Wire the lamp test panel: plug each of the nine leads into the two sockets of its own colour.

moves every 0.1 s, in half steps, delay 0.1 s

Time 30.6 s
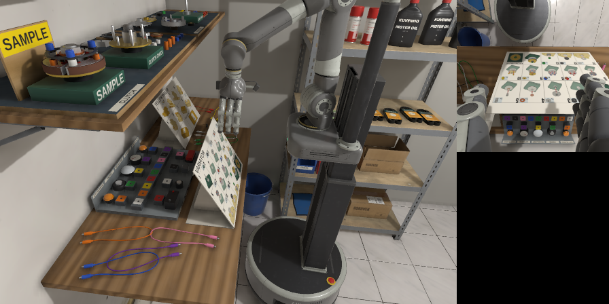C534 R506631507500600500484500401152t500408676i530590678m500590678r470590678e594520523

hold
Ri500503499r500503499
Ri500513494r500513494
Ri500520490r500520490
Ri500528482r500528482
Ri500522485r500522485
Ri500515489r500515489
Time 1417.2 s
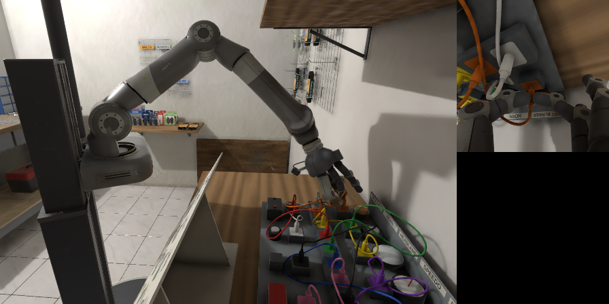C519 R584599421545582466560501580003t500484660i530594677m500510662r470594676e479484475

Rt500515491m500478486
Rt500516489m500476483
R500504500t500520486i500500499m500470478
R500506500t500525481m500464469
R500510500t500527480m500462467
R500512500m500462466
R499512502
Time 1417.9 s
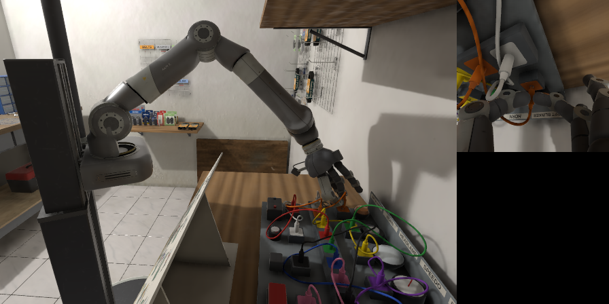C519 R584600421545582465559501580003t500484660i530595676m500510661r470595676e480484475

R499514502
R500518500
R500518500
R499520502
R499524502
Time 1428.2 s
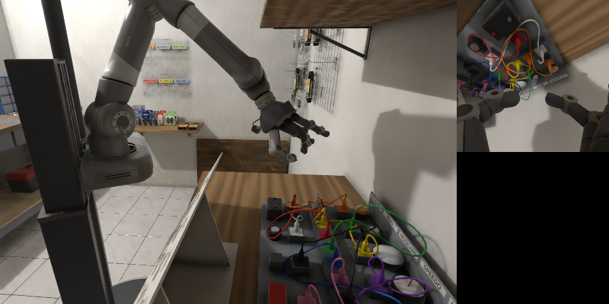C519 R547562423552578467569483570040t500467658i530624657m500530660r470625657e437454476

R446488501500502497500
R453490501e449488501
R455490503498502499500e453492501
R469494501
R487498500498500499500
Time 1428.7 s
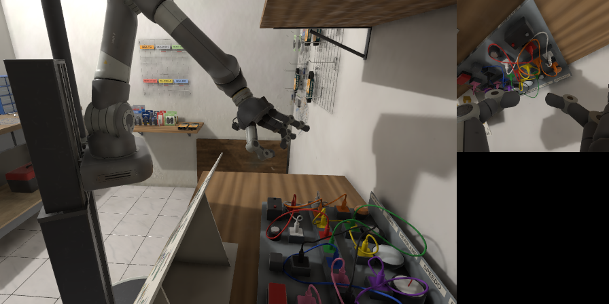C519 R533559424555577466569481569040t500467658i530624657m500530660r470625657e419449475

hold
hold
hold
R502498501
hold
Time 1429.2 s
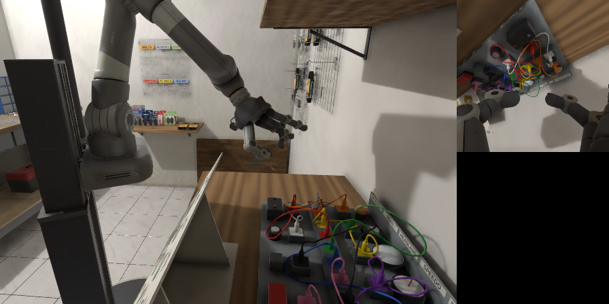C519 R533559424555576466569481570040t500467658i530624657m500530660r470625657e419449475

Re493510499
Re487516497
R500498500e484520495
Re482520496
Re481526495
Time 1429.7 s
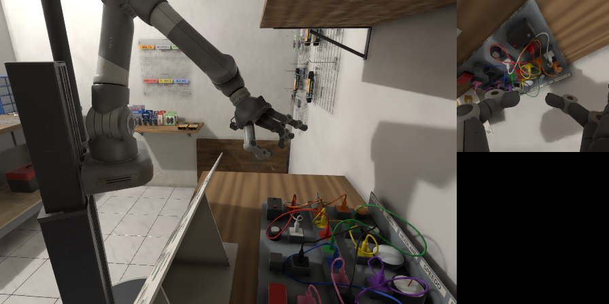C519 R533559424555576466569481570040t500467658i530624657m500530660r470625657e416452475

Re479530494
Re478532496
Re478536498
Re479540501
Re480542502
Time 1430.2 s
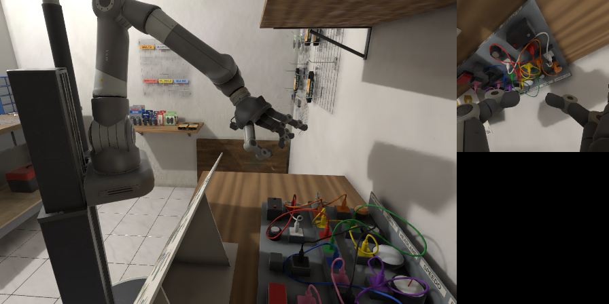C519 R533559424555576466569481570040t500467658i530624657m500530660r470625657e411460473

Re482542504
Re482542504
Re485542503
Re486542505
Re488542506
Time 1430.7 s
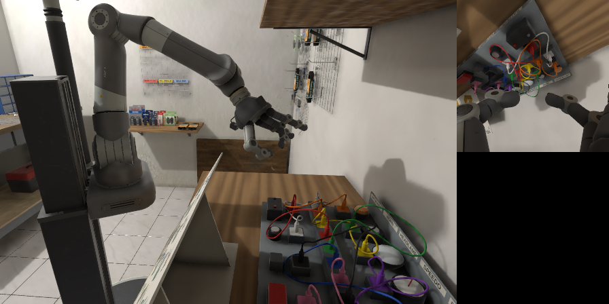C519 R532559424555576466569481570040t500467658i530624657m500530660r470625657e405472474

Re489542504
Re490538503
Re493534502
Re495530503
R500502500e496526502
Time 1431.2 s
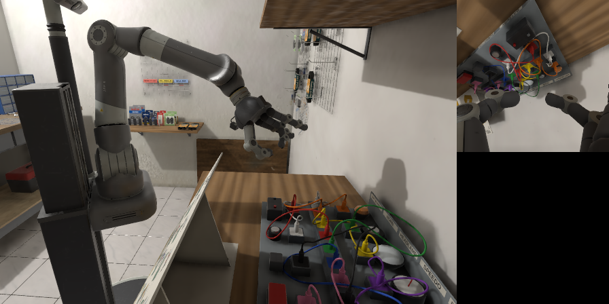C519 R533559424555576466569481570040t500467658i530624657m500530660r470625657e402485475

Re497520500
hold
R500502500e499510502
hold
hold
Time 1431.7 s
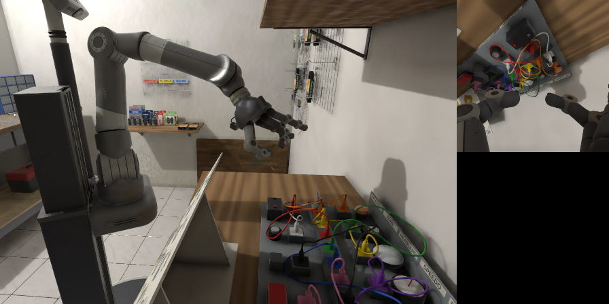C519 R533559424555576466569481570040t500467658i530624657m500530660r470625657e401488475

hold
hold
R497480495t500497500m500503500e500504510
R492460484498502503500e501506518
R484458452497506510500
R478470422494512518500
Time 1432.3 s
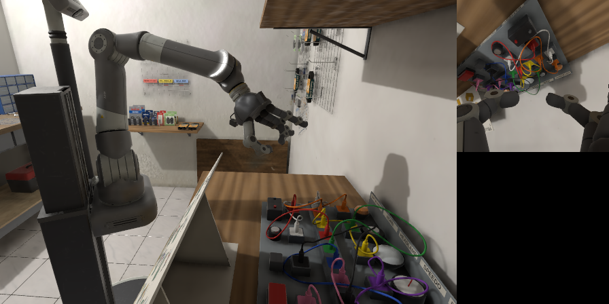C519 R531553421553577464570483569044t500465658i530624657m500533660r470625657e402489477

R476484410486516525500
R479492420477518530500
R482494432475518529500
R481492440477518526500
R477490449480518522500
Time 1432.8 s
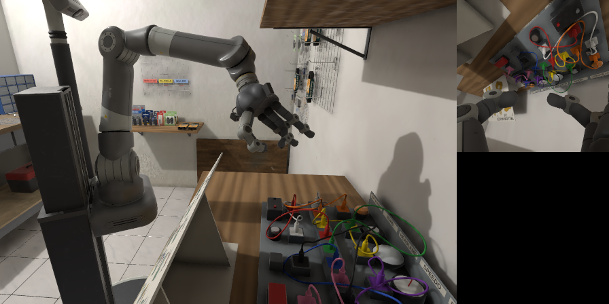C519 R525550399527579445581512558045t500464658i530624657m500533660r470625657e415487471

R476490456482518519500e539504495
R476490459484518518500e543508503
R473488456485520519500e549510508
R469486455487524520500e558516517
R466486453490526520500
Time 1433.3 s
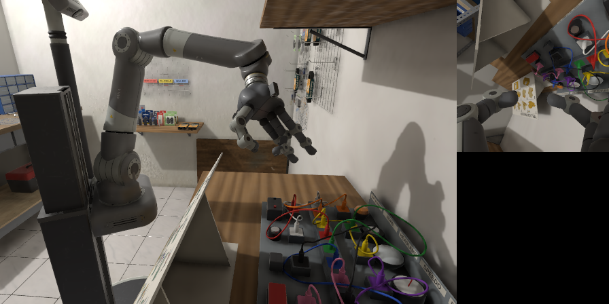C519 R518546387504573432585534541045t500464658i530624657m500533660r470625657e424489471

R461482449492530519500
R455480444494536521500
R450482438498540519500
R448482436502542517500
R448482436503540515500
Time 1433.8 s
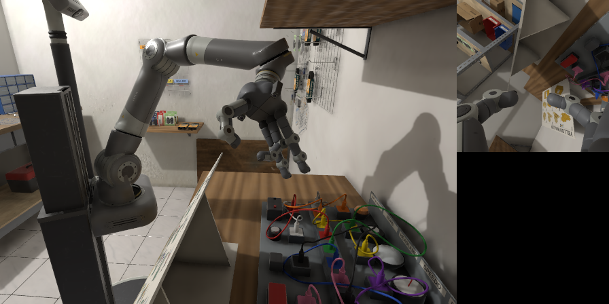C519 R504541370465566433584553508045t500464658i530624657m500533660r470625657e451499473

R454486436506538512500
R458488434507536511500
R466492433510530510500
R476494433513524513500
R492496433518514516500
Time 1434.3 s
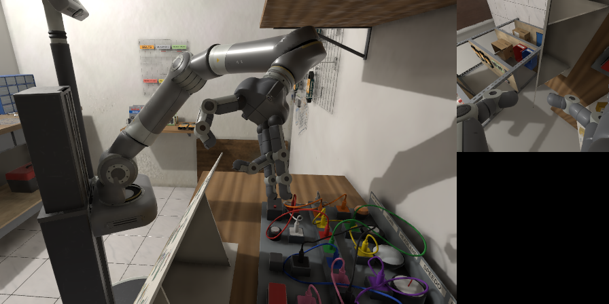C519 R493538354440564452577562487045t500464658i530624657m500533660r470625657e469508459

R497506436517506514500
R491522450511504506500
R486522469503502502500
R493512487
hold
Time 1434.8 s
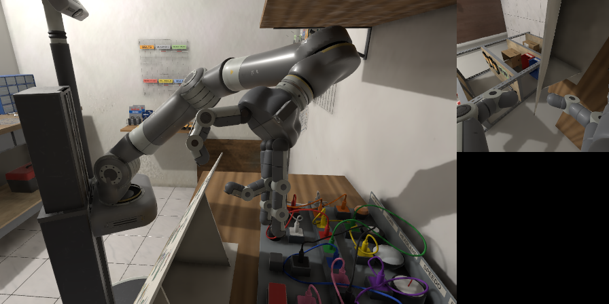C519 R491541339430563465570571488045t500464658i530624657m500533660r470625657e479518439

hold
hold
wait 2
R499498502
hold
hold
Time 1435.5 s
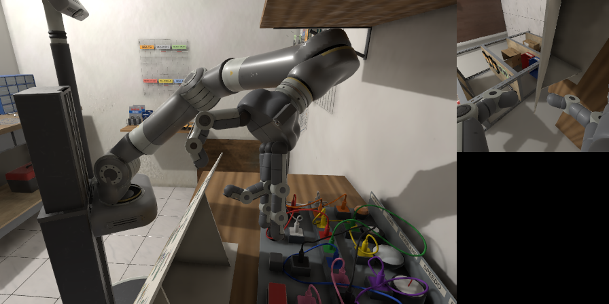C519 R491541339431563465570571489045t500464658i530624657m500533660r470625657e478518440

R502500501
hold
R499502502t500502500m500496500
R492514501t500510500m500489500
R485528503501500498500
R481536505t500506500m500495500
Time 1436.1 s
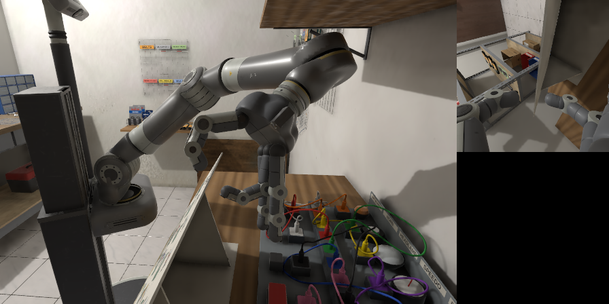C519 R489544340431563465570570489032t500470658i530624657m500525660r470625657e478517442

R479536504t500503500m500497500
R482532504t500502500e498496519
R485530503
R488526503t500500499m500497499
R489520501t500503498i500496504m500493497r500496503
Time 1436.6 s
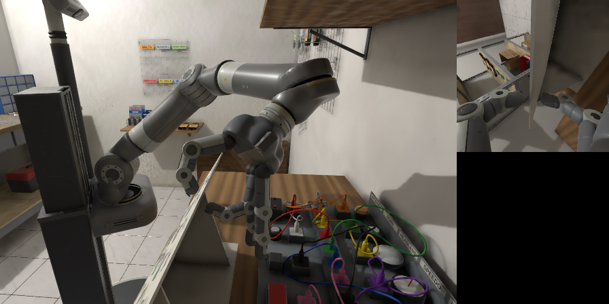C519 R485553341431563465570570489025t500474658i530624657m500523660r470625657e477515446

R493510502t500501500i500501500m500501500r500500499
Rm500502500r500501499
hold
hold
Rt500504500i500501499m500497501
Rt500505500m500496501
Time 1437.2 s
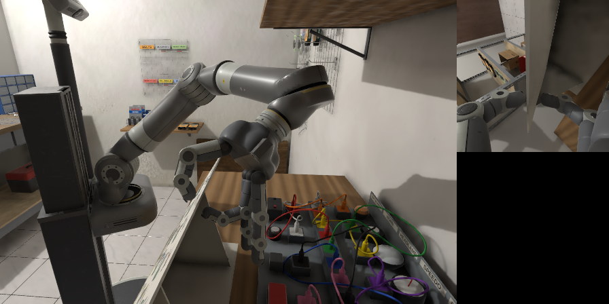C519 R483554341431563465570570489024t500475658i530624658m500522660r470625656e476515447

Rt500505500m500496500
Rt500504500m500495500
Rt500503500m500495500
Rt500503500m500495500
Rt500503500m500495500
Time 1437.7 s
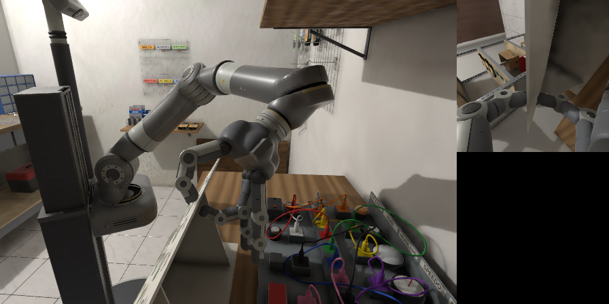C519 R483554341431563465570570489013t500480658i530623659m500516660r470625657e476515447

Rt500504500m500495500
Rt500504500m500495500
Rt500505500m500495500
Rt500501499m500498499r500499501
Rt500503497i500499501m500494496r500495504
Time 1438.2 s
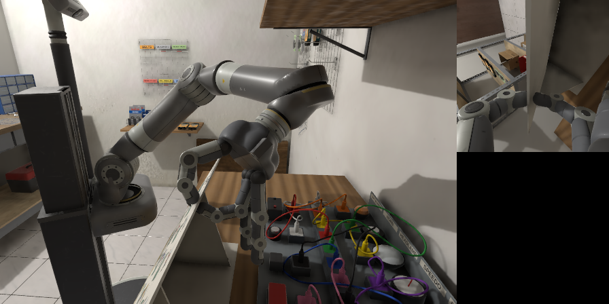C519 R483554341431563465570570489002t500484659i530623659m500510661r470625657e476514447

Rt500507495i500495504m500488492r500493506
Rt500509494i500492507m500485490r500493506
Ri500491507r500492506
Rt500511494i500492506m500484490r500492506
Ri500492506r500492506
